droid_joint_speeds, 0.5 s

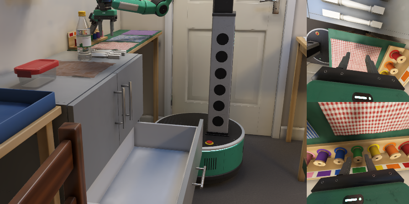R joints 31 -11 -46 72 -4 -79 42, 630 124 857, 47 6 -88, -11 99 0, 43. L joints 53 58 -81 113 63 -77 -33, 471 291 884, 0 1 -100, 100 1 0, 49. Torso joints 764. Base. Camera -172 2040 1127, 21 -92 -32, -98 -22 0

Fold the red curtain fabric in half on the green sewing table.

[0.00, 0.00, 0.00, -0.01, 0.00, 0.01, 0.00, 0.61, -0.11, -0.08, -0.06, -0.15, -0.11, 0.14, -0.02, 0.56, 0.089, 0.000, 0.000, 0.000]
